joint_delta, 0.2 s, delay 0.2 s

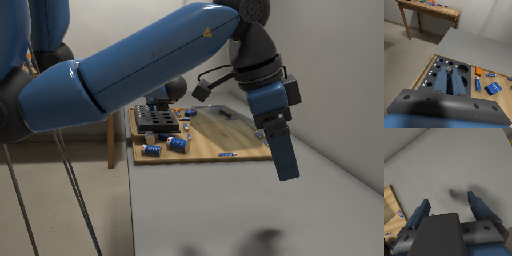R joints 1 -5 125 0 -96 18, 472 -221 938, 42 -1 -91, -29 -95 -12, 94. L joints 4 -8 92 -64 -93 -83, 345 435 851, -16 89 -42, 98 18 0, 13. Torso joints 713. Base. Camera 224 -622 1121, 23 92 -32, 97 -22 7

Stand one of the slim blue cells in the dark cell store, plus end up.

L500504479501508516487 B500500500
